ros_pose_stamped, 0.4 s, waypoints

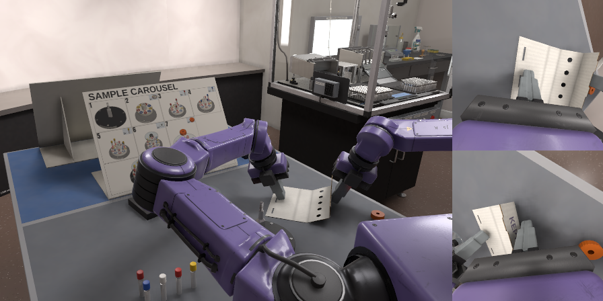R 553 -30 23, 30 23 -93, -41 -85 -34, 0. L 597 111 19, 17 -44 -88, -41 -85 34, 0. Base. Camera -242 398 511, 91 -15 -39, -16 -99 1
right_pose: {position: {x: 0.5527, y: -0.0304, z: 0.0232}, orientation: {x: -0.953, y: 0.232, z: -0.123, w: 0.149}}
right_gripper: {position: 0.0000}
left_pose: {position: {x: 0.5967, y: 0.1107, z: 0.0194}, orientation: {x: 0.952, y: -0.187, z: 0.128, w: 0.206}}
left_gripper: {position: 0.0000}
base: {forward: 0.0000, left: 0.0000, turn_left: 0.000}

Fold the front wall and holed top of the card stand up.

right_pose: {position: {x: 0.5584, y: -0.0181, z: 0.0341}, orientation: {x: -0.953, y: 0.232, z: -0.123, w: 0.150}}
left_pose: {position: {x: 0.5969, y: 0.1117, z: 0.0104}, orientation: {x: 0.953, y: -0.184, z: 0.129, w: 0.205}}
